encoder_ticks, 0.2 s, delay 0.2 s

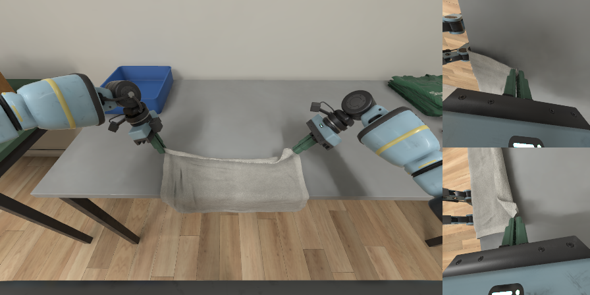R joints 83 41 -49 69 97 -89 -69, 576 -267 68, -8 59 -81, 100 0 -10, 3. L joints 119 36 -109 75 -66 70 -59, 575 207 72, -10 -28 -96, 99 -4 -9, 5. Torso joints 413. Base. Head 0 49. Camera 184 0 518, 66 0 -75, 0 -100 0
2989,2518,1486,2831,3148,1033,1261,3,3396,2455,813,2903,1297,2841,1379,5,413,0,0,2048,2048,2600

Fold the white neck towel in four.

2990,2518,1485,2831,3148,1032,1262,1,3396,2456,814,2902,1298,2843,1378,0,413,83,1,2050,2048,2599
